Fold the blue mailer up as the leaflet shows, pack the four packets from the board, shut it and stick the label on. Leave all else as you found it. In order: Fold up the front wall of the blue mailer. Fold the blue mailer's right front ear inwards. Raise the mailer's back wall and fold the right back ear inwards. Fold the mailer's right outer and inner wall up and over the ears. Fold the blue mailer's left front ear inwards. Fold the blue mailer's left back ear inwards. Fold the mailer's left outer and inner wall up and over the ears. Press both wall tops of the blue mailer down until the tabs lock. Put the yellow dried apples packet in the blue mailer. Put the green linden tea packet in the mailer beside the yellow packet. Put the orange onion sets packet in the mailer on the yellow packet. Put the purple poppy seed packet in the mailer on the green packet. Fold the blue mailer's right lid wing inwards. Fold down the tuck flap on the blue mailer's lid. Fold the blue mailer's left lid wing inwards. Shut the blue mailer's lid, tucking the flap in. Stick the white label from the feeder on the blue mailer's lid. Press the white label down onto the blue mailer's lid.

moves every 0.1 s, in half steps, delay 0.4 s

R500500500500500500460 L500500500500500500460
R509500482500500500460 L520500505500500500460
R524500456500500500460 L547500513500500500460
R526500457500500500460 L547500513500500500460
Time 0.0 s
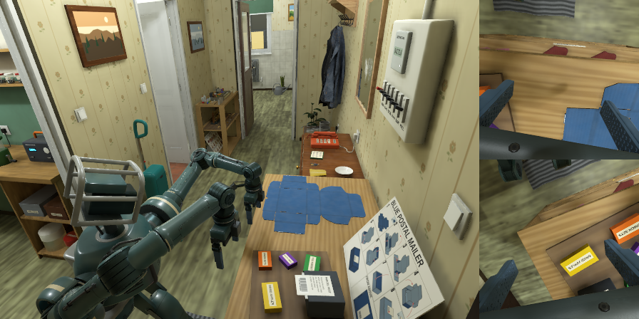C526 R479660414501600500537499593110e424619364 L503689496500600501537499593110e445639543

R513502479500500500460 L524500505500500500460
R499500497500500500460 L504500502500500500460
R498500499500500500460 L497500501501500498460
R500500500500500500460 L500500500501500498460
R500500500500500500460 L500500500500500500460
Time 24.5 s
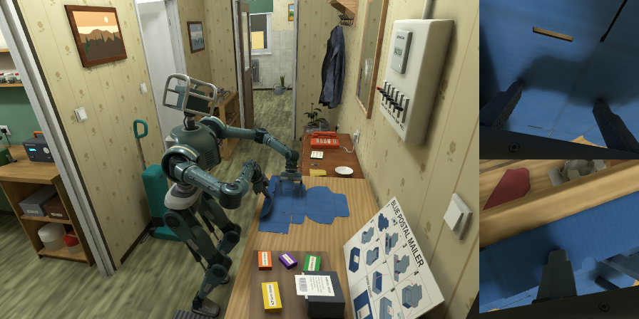C526 R525705551543590509523479595000e481648474 L554713562490588453597499477090e523659653

hold
hold
hold
hold
hold
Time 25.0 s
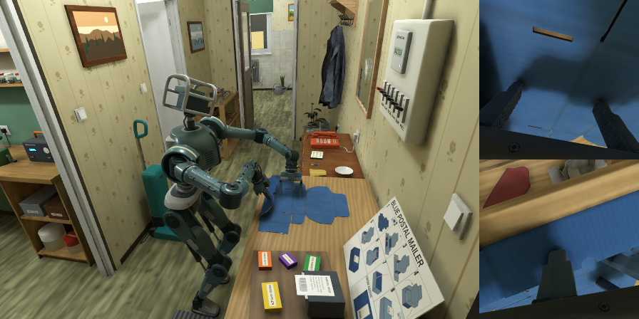C526 R525706551543590509523479595000e481649475 L554713562490588453597499477090e523659653

hold
hold
hold
R508506497
R505504498
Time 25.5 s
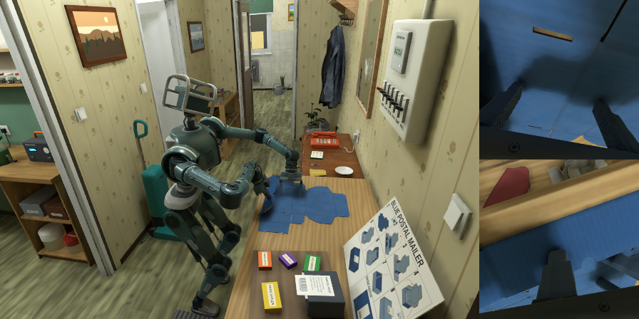C526 R525706551543590509523479595000e481649475 L554713562490588453597499477090e523659653

hold
hold
hold
hold
hold
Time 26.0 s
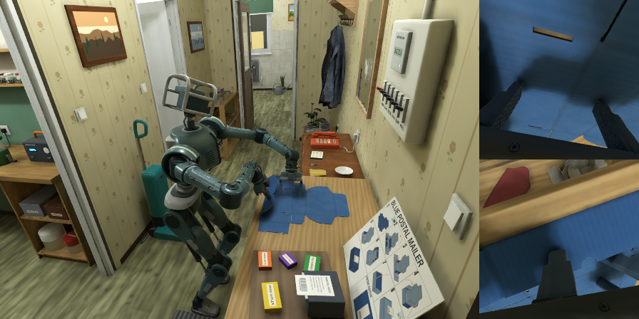C526 R525706551543590509523479595000e481649475 L554713562490588453597499477090e523659653

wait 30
R485486503498500499500
R462470508496500500500
R449476508489500504500
R447490502485500508500
R444504487482500513500e513482513
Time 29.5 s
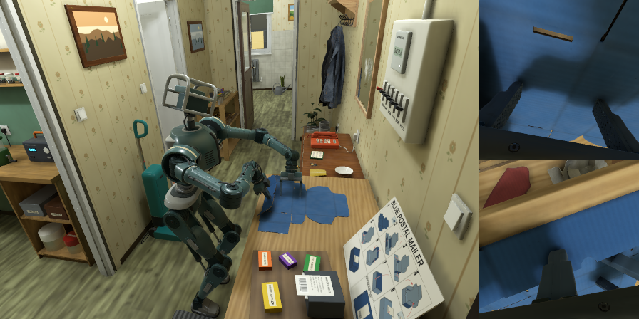C526 R524704551543590509523480595000e481648475 L554713562490588453597499477090e523659653

R439516469482498518500e500490500 L495516502
R446524448488498523500e474502471 L492488503
R452530431496500529500e449506445 L488454505504502500500
R458530423503500530500e432502434 L478428509505500498500
R466528426506500528500e428502439 L458428517509500500500
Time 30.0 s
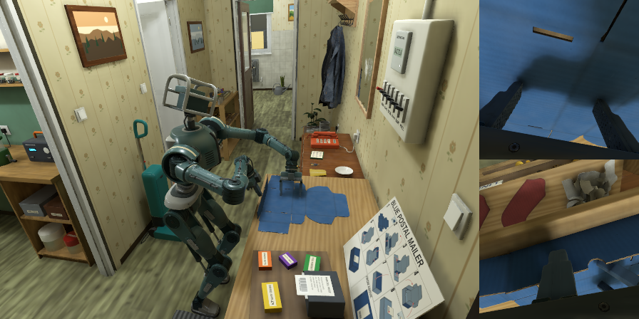C526 R509702549535593496524495597000e484644477 L554713562490588453597499477090e523659653

R481518454504500518500 L444436518510502498500
R494508486 L432450519510502498500
L420472516510500498500
L410492510510500498500
R500500500 L406500508507500499500
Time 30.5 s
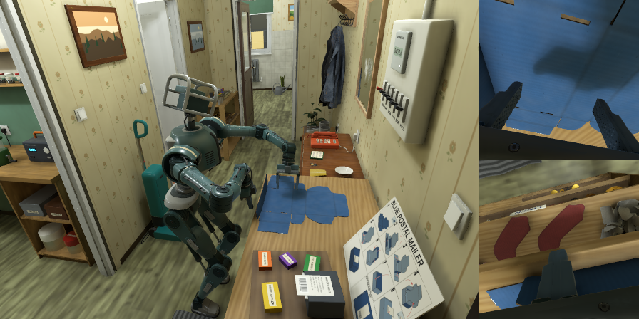C526 R499709531513599497524500597000e468645463 L547699564490590458597500477090e524650658

L413502508507500499500e500490504
L448502505
L482500500
hold
hold
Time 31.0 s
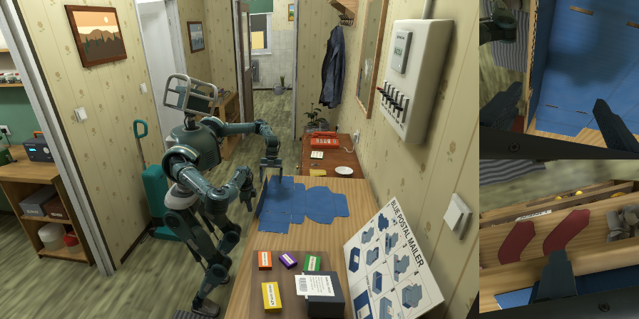C526 R499709531512599497524500597000e468645463 L521693568493594466597499477090e523646662

L507544499500500500460
L513584497500500500460
L513592497499500502460
L510574498500500500460
L504542500500500500460
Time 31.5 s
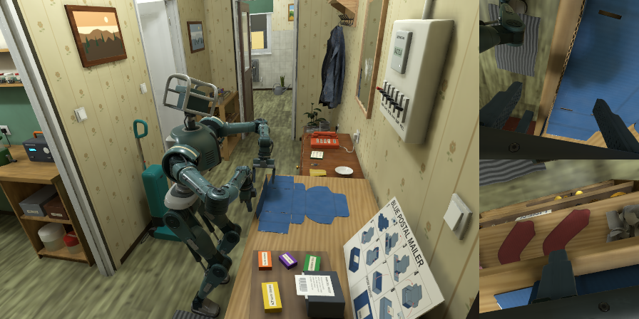C526 R499709531512599497524500597000e469645463 L519694567493594466597499477090e523647661

L503514499500500500460
L502502501500500500460
R503500495 L500500500500500500460
R517500471
R538502447
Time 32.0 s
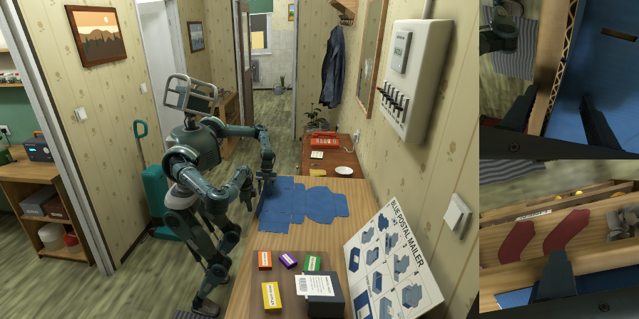C526 R499709531512599497524500597000e469645463 L522713567492594467597500477041e522656661

R555502449501500503500
R564500467504498506500
R566500493505498507500
R567500514510500507500
R558500536520500505500e533506523
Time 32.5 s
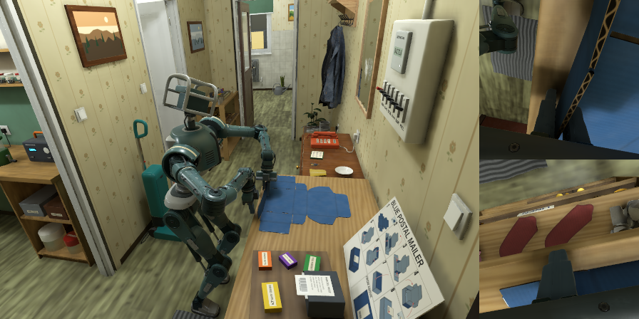C526 R506710522511599497524500597000e464644460 L522713567492594467597500477003e522656661

R546500550526500502500e526506520
R527500561530500499500
R507500566530500497500
R489500562525500495500 L498500499
R478498552516500495500
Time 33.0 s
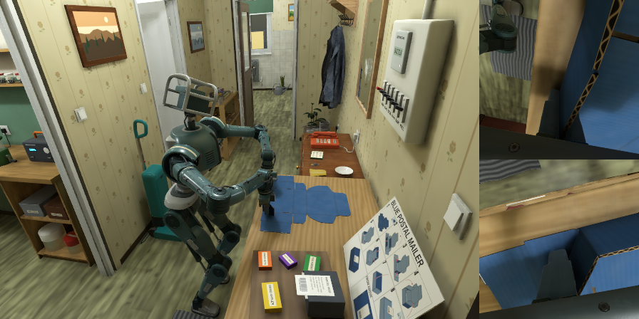C526 R521710526504599509523490597000e472646465 L522713567492594467597500477003e522656661

R483500529
R493500510503500499500
hold
hold
hold
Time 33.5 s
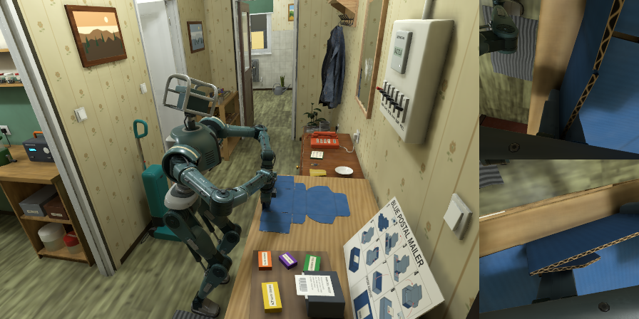C526 R520709542507595530522469593000e472650466 L521713567491594467597500476003e522656661

R514502467489500504500
R526502435479500505500
R520498425476500503500
R512494423477500502500
R525490419489500499500
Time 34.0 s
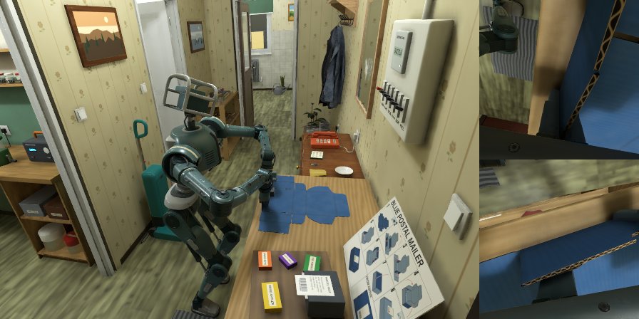C526 R520709541507595530522470593000e472650466 L521713567491594467597500476003e522656661

R547488416506502496500e474490480
R557492428522502493500e471502481
R560496443530502489500e474514485
R559500449534502486500e480524490
R560500452537502485500e487526495
